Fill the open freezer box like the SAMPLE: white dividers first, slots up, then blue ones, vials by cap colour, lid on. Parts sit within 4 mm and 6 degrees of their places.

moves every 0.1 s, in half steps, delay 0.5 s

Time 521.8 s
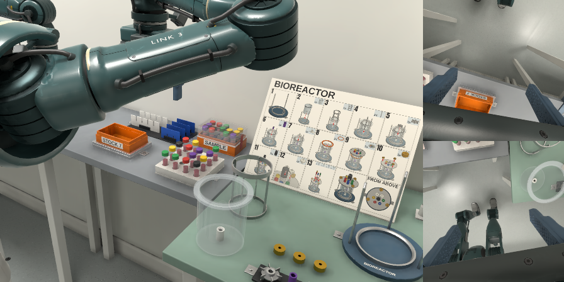C526 R468568437500600500591500459110e513523377 L398591478500600500410500543110e323526485

hold
B502501500
B506505499
B513510497
B519516496
B525520496
B530524495
B535528493
B539531492
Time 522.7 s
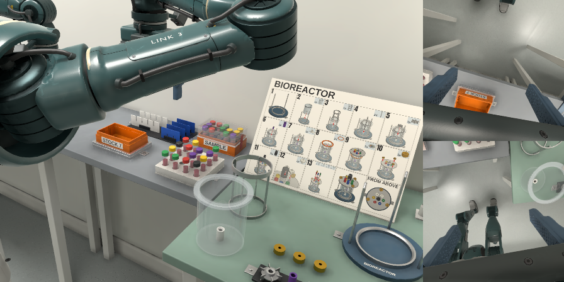C526 R467568439500600500591500458110e512523380 L398591481500600500410500543110e322526489

B542533492
B544534492
B545536492
B545536492
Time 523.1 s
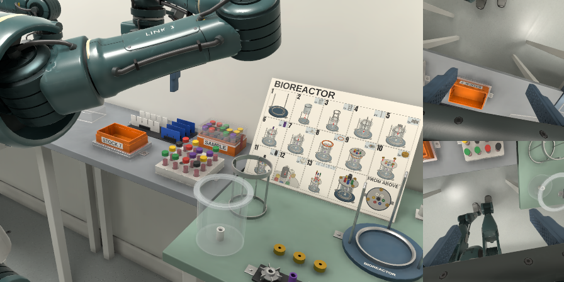C526 R464568456500600500590500456110e509523393 L395591500500600500411500545110e320526506

B546536491
B544535492
B542533492
B539531493
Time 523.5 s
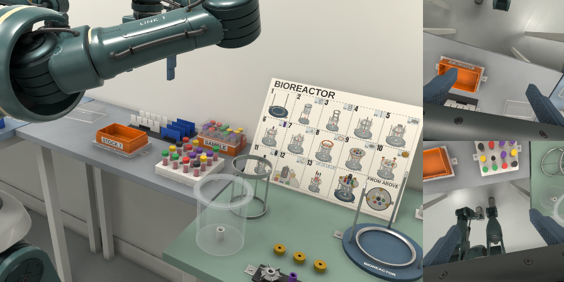C526 R461568476500600500589500454110e504523414 L393591520500600500412500547110e318526531

B535528493
B530524494
B525520495
B519515497
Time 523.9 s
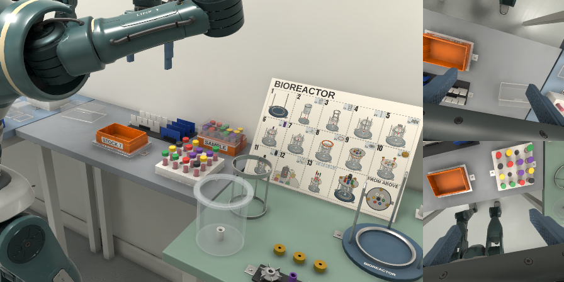C526 R458568498500600500588500452110e499523435 L391591544500600499413501549110e317526557

B513510498
B507505499
hold
hold
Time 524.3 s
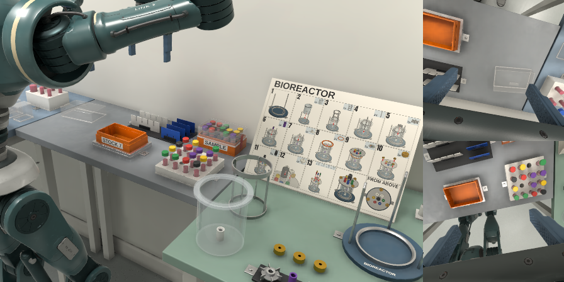C526 R456568514500600500587500451110e496523450 L390591561500600499414501550110e316526575

hold
hold
hold
R498504507500508500460 L499500502500492500460
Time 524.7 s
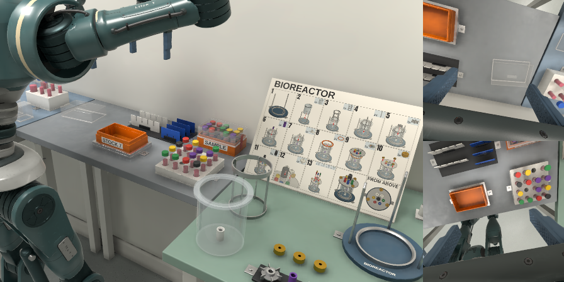C526 R456568518500600500587500450110e495523454 L390591566500600499414501551110e316526580

R496512514500520500460 L498502507500482500460
R489532534500538500460 L493504517500466500460
R483550555500556500460 L488508524500452500460
R481568568500564500460 L488510529500446500460
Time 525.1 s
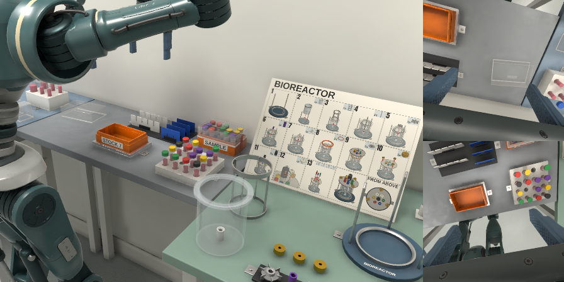C526 R455568518500600500587500450110e495523454 L390591566500600500414501551110e316526579

R479580575500566500460e484512574 L487512533500444500460
R479586577502566501460e479514575 L485512534500442500500
R479588577502566499463e475522576 L484512532500442500500
R477590578500568500500 L485512534500442500500
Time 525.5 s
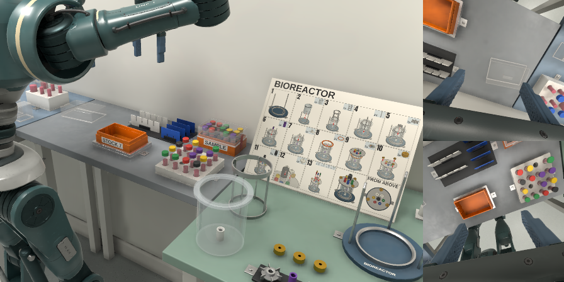C526 R453576527500600499565500424072e494524462 L388592570500600500403500524075e314527579

R477590578500568500500 L485512534500442500500e487500498
R477588578502568499500 L485514534500442500500e487498498
R478588573502566499500 L485512534502442499500
R482588564502562499500 L485512534502442499500
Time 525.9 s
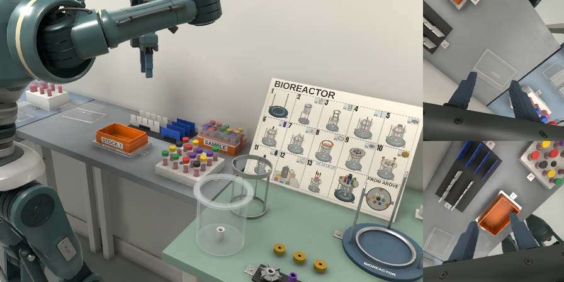C526 R449593541500600500527500404041e490528478 L385595576500600500401500486044e310528579

R486586550502554501500 L484512532500442500500
R493574531502536501500 L486512531500442500500
R498558515500518500500 L488512529500444500500
R500534506 L490508522500454500500
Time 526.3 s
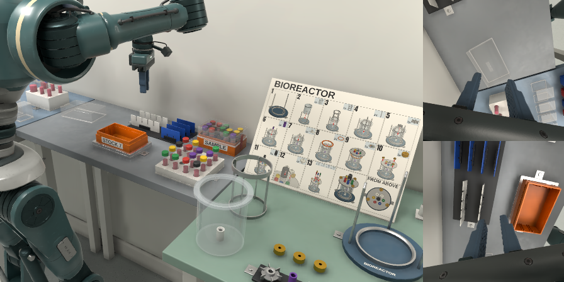C526 R444612558500600499477499403022e481537495 L382597583500600500417500445040e308528579

R499518502502502499500 L494506514500466500500
R500506500 L496504507500480500500
L499502502500492500500
hold
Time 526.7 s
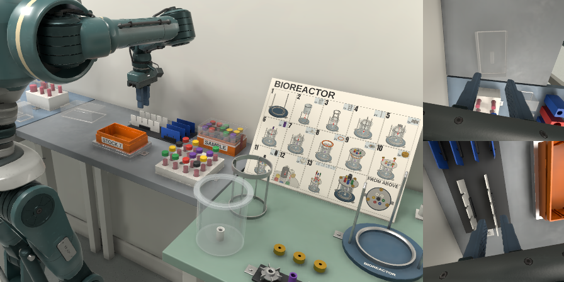C526 R442628565500600499451499413022e475546502 L379600590500600500448500415040e305530579

L500500500500500500500
hold
hold
R503506497500500500488
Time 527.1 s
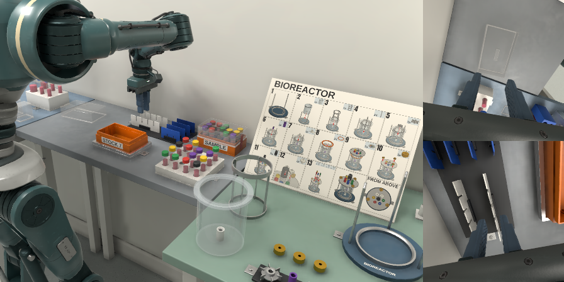C526 R442631565500600500450500413022e475548503 L378601592500600500464500407040e305531579

R505516496
R505530496
R505540496
R503538497
R500528500
R498516501
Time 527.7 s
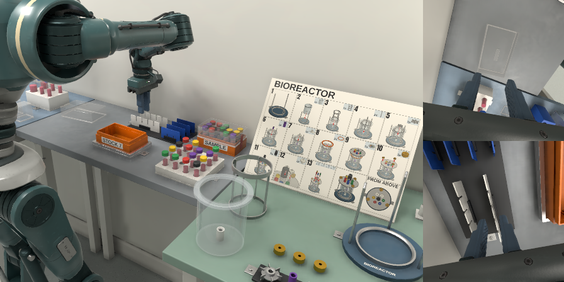C526 R442632565500600500450500413011e475548502 L378601592500600500464500407040e305531579

R500506500500500500490
hold
hold
hold
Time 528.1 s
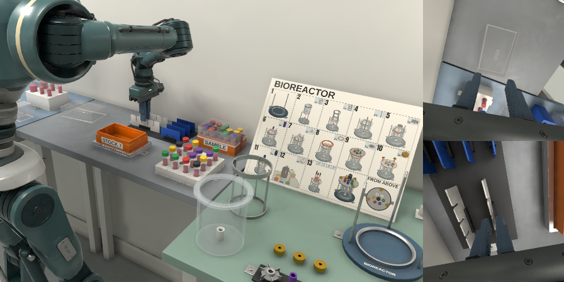C526 R443640564500600500450500413010e474553503 L378601592500600500464500407040e305531579

R500496500
R500484500
R500468500
R498444499
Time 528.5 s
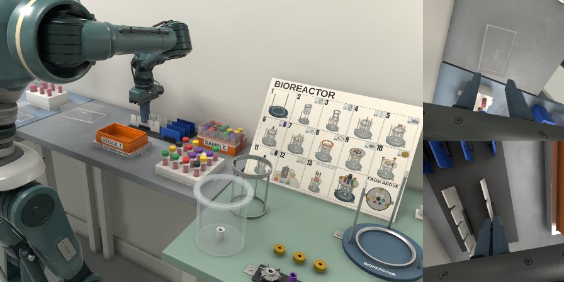C526 R443640564500600500450500413001e474553503 L378601592500600500464500407040e305531579

R495430489
R483444463
R470468434e525464472 Le500500500
R459486410
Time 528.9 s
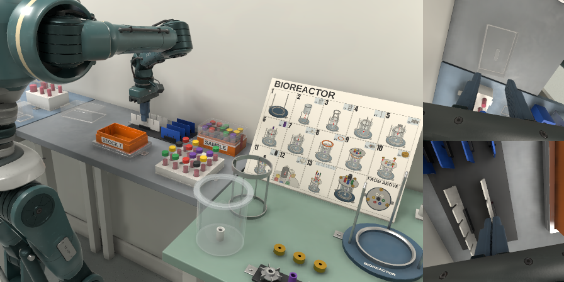C526 R443637564500600500450500413001e475551502 L378601592500600500464500407040e305531579

R453496397
R452502393
R454502401
R462504422
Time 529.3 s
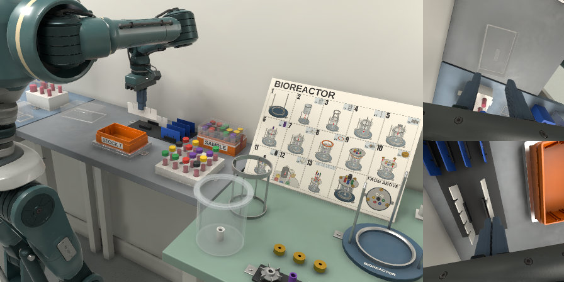C526 R439625557500600500450500413001e479543498 L378601592500600500464500407040e305531579

R473504445
R486504469e503494497
R495502489
R498500499 L500500500
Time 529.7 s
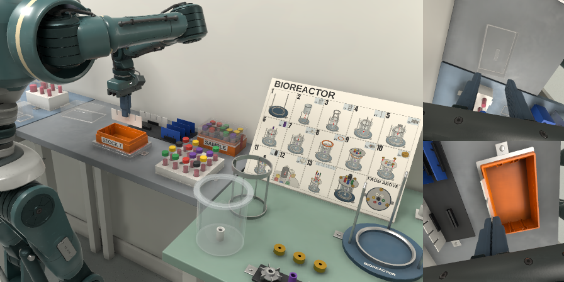C526 R429625535500600500450501414001e484540492 L378601592500600500464500407040e305531579

hold
hold
R504500501
R508500500
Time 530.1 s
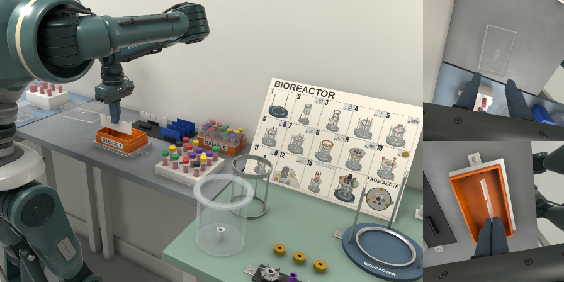C526 R425626527500600500450500414001e485540491 L378601592500600500464500407040e305530579

R511500497
R511502497
R508508500
R504514501
R500520500
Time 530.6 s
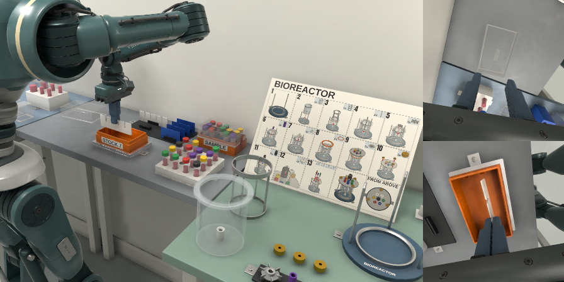C526 R426626527500600500450500414001e485540490 L378601592500600500464500407040e305530579

R498524499
R500528500501500502500
R500530500
R500528500500500500500
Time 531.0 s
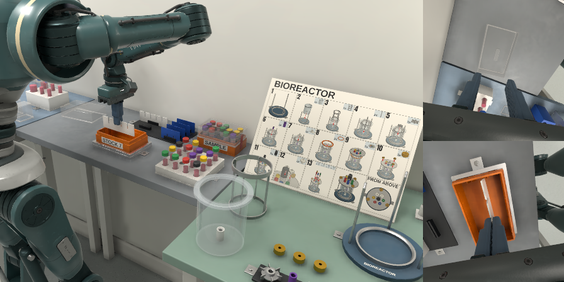C526 R428627527500600500450500414001e486541489 L378601592500600500464500407040e305530579

R500526500
R500520500
R500512500
R498506501
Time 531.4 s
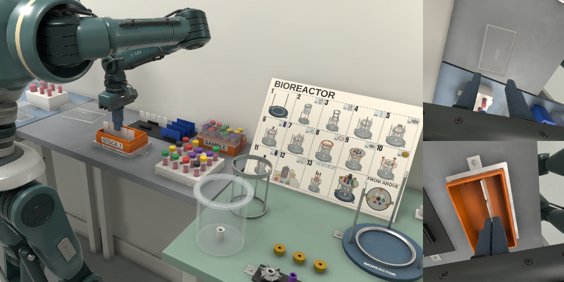C526 R428633526499600500450500413001e486545490 L378601592500600500464500407040e305530579

hold
hold
hold
R500502500
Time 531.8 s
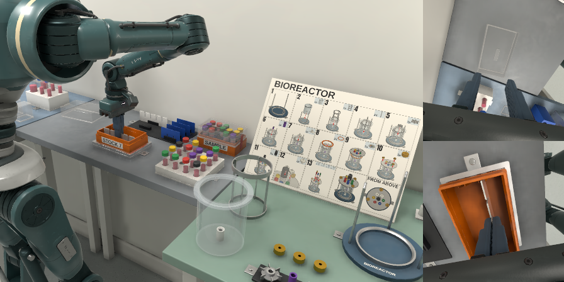C526 R428638526500600500450500413001e485547491 L378601592500600500464500407040e305530579

hold
R500504500
hold
hold
R500500500
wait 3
R500500500500500500511
hold
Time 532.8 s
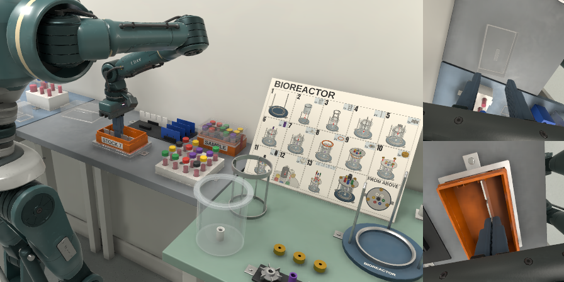C526 R428638526500600500450500413001e485548491 L378601592500600500464500407040e305530579

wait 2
R500498500
R500492500
R504484505
R509472516
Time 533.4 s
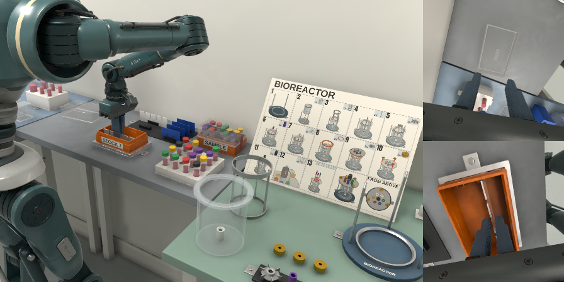C526 R428638526500600500450500413012e485548491 L378601592500600500464500407040e305530579

R517468537500500500510
R529476569
R540488592
R546496605
R547500607
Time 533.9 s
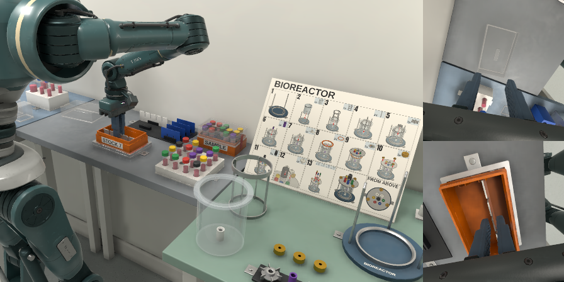C526 R428636527500600500450500413012e485546490 L378601592500600500464500407040e305530579

R547500609
R546500605
R540502592
R532502572
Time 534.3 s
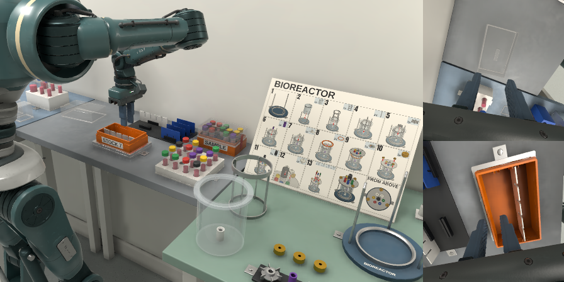C526 R435631543500600500450499413022e482545494 L378601592500600500464500407040e305530579

R519502544
R510500520
R504500507
hold
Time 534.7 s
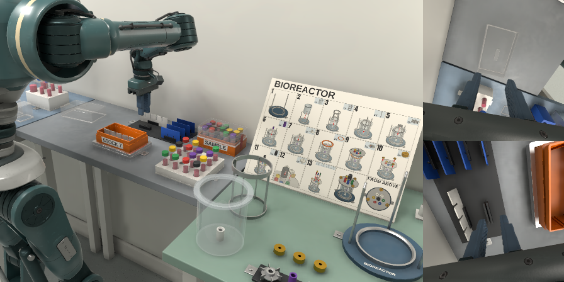C526 R445631566499600499450499413022e474549503 L378601592500600500464500407040e305530579

hold
hold
R501506502500500500488
R501514504
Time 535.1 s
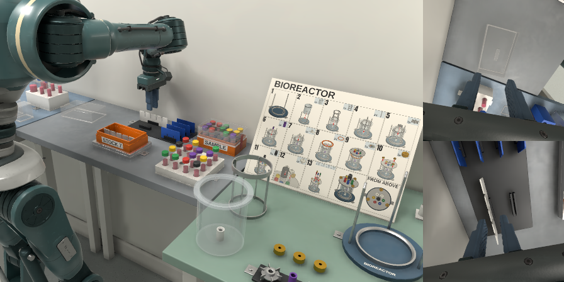C526 R449631574499600500450499413022e471551506 L378601592500600500464500407040e305530579

R501528504
R502538501
R500536500
R501526502
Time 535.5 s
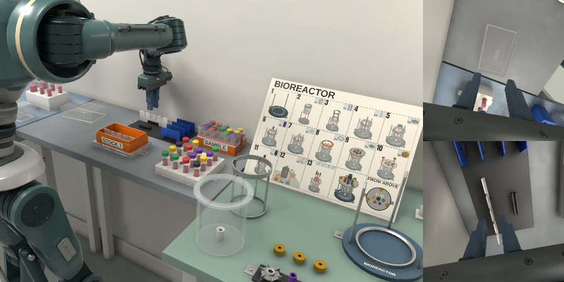C526 R449631575500600500450500413016e470551506 L378601592500600500464500407040e305530579

R500514500
R500506500499500498491
hold
hold
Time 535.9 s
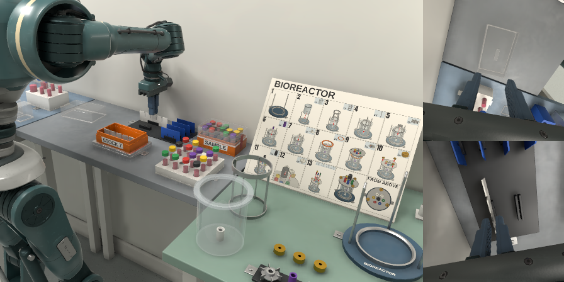C526 R449638575500600500450499413009e468556507 L378601592500600500464500407040e305530579

hold
R500498500
R500484500
R500468500
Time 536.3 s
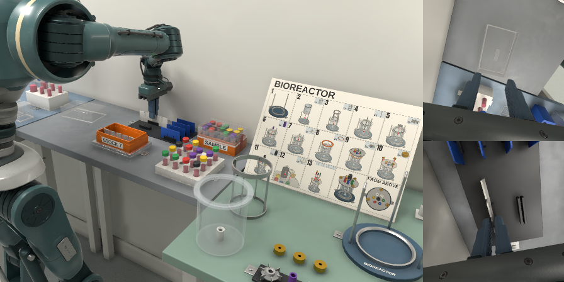C526 R449640575500600500450500413001e468557508 L378601592500600500464500407040e305530579

R499444496e515460494
R495430489e521450487
R483440465e530450476
R469462438
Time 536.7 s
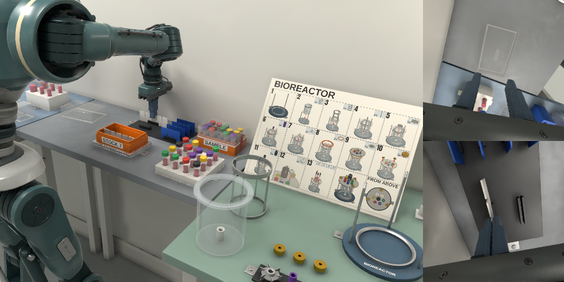C526 R449639575500600499450500413001e468556507 L378601592500600500464500407040e305530579

R460484416
R451498400
R448500395
R448502395
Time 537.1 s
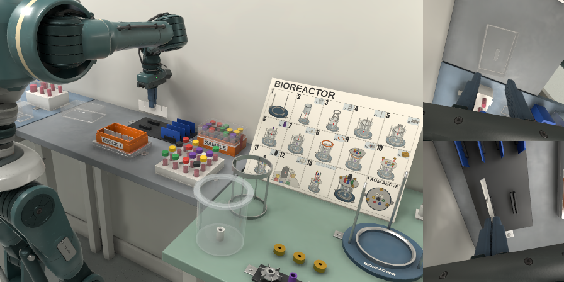C526 R447625570500600500450500413001e473547505 L378601592500600500464500407040e305530579

R451502406
R460504422
R474504447e504494493
R488502474
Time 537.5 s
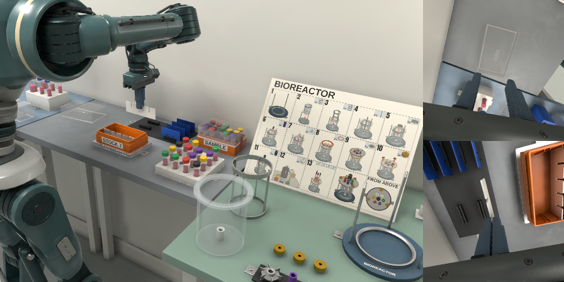C526 R438624551500600500450500413001e481541496 L378601592500600500464500407040e305530579

R495500491
hold
hold
hold
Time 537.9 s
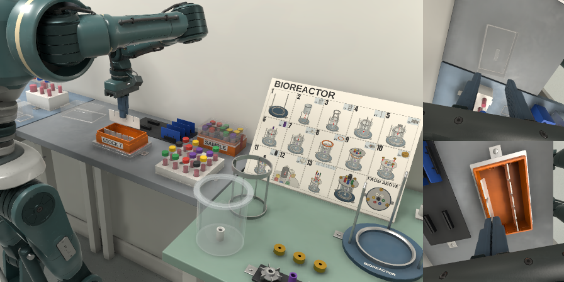C526 R429625535500600500450500413001e484540492 L378601592500600500464500407040e305530579

R504500499
R507500496
R511500495
R511502497
R508508498
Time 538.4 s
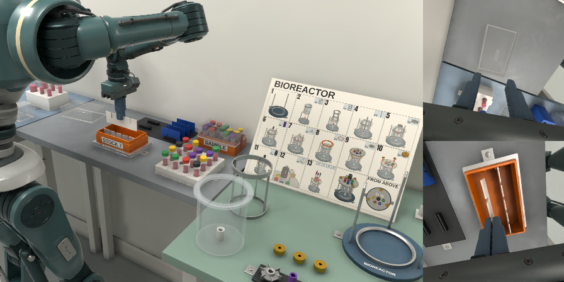C526 R429625533500600499450500413001e484540492 L378601592500600500464500407040e305531579

R504514499
R502520499
R500524500
R498528501
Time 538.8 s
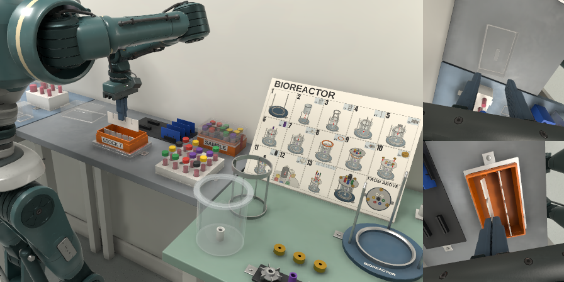C526 R431625533500600499450500413001e485540490 L378601592500600500464500407040e305531579

R498532501
R500532500
R500528500502500501500
R500522500
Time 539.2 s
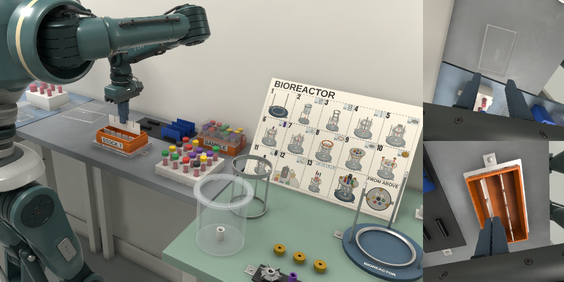C526 R431629532500600499450500413001e485542490 L378601592500600500464500407040e305531579

R500516500500500500500
R500508500
hold
R502502499
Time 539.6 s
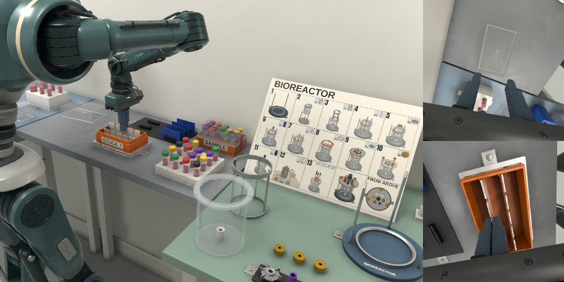C526 R431636532500600500450500413001e484546491 L378601592500600500464500407040e305531579

hold
hold
R500502500500500500511
hold
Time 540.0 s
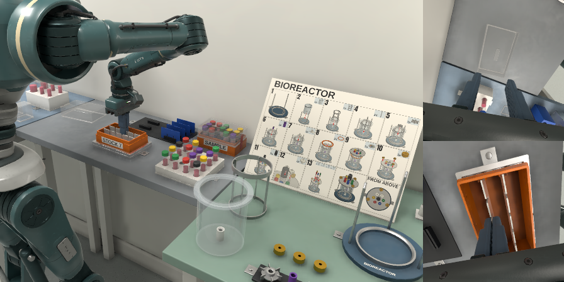C526 R431638532500600500450500413001e484547492 L378601592500600500464500407040e305531579

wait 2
R500496500
R500488500
R509478502
R525468505
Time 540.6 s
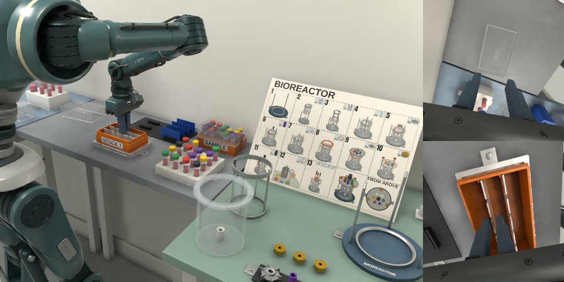C526 R431638532500600500450500413012e484548492 L378601592500600500464500407040e305531579

R550470514500500500510e519474471
R580480524e524478462
R603490530e525488457
R611498529e523496458
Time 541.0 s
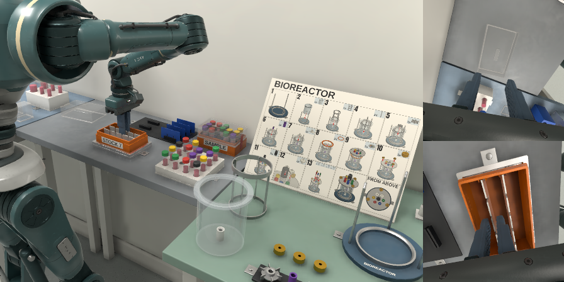C526 R432636532500600500450500413012e485546491 L378601592500600500464500407040e305531579

R602500526e516500468
R587500524
R560500518
R529500508
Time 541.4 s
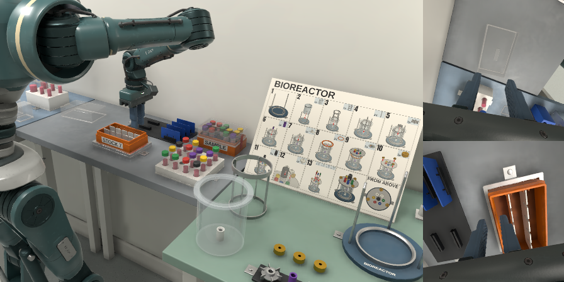C526 R448631537500600500450500413022e489542483 L378601592500600500464500407040e305530579

R511500503
hold
hold
hold
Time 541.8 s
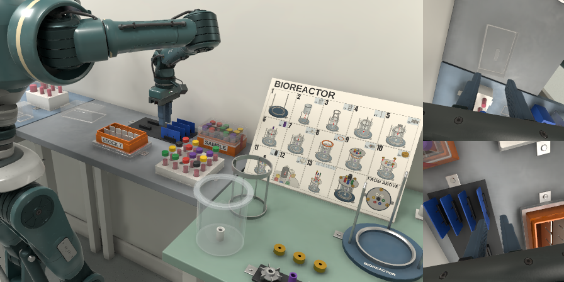C526 R467631542500600500450500413022e492543478 L378601592500600500464500407040e305531579

R501506502500500500488
R501514504
R503528503
R502538501
R501536502
